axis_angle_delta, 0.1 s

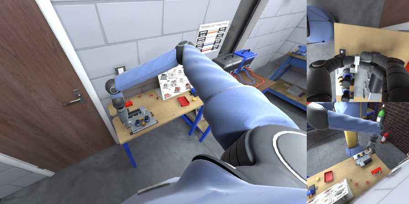R 653 -58 71, 1 0 -100, 100 10 0, 13, tips 0 -20 159, 15 16 160, -15 16 161. Base. Camera 130 -40 812, 62 -31 -72, -44 -90 0

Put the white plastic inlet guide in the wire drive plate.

position: -0.3 0.9 -1.9; rotation: 0.17 -0.05 -0.98 3.0; gripper: 0.0; thumb: 0.0 1.5 -0.8; index: 0.0 -1.2 -0.6; middle: 0.0 -1.3 -0.7
base: 0.0 0.0 0.0
